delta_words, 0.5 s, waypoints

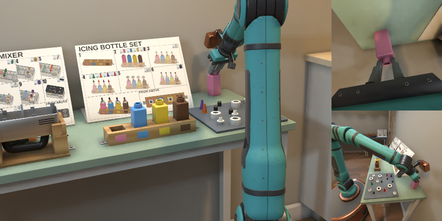R 192 398 1754, -31 77 56, -88 0 -48, 25. Camera 506, -1 31 95, 100 4 0

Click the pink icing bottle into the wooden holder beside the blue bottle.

R left 2 up 37 near 59 tipaway 0 close 25
